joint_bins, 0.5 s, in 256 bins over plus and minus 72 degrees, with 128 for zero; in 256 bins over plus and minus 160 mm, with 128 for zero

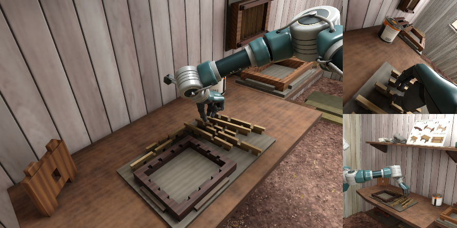R joints 107 53 -126 91 -111 95 -47, 541 -404 72, 0 -7 -100, -9 -99 7, 16, tips 15 31 124, 24 63 126, 6 62 125, -10 40 66, -22 39 60. Torso joints 555. Base. Camera 203 200 544, 54 -64 -55, -80 -60 -9

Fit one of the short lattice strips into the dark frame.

125 127 128 127 127 125 130 44 128 128 128 128 128 128 128 128 128 128 128 128 128 128 128 128 128 128 128
